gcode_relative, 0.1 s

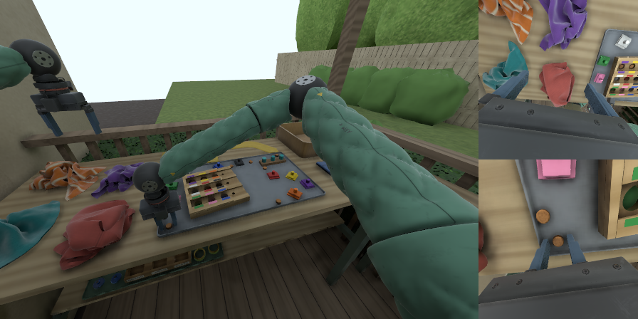R 538 179 823, 0 0 -100, 24 -97 0, 34. L 739 451 1107, 0 0 -100, 0 -100 0, 110. Camera 146 -11 1315, 84 -14 -53, -16 -99 0

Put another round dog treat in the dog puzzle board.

T1 G91 G1 X0.0 Y0.0 Z0.0 A0.0 B0.0 C0.0 S16.6
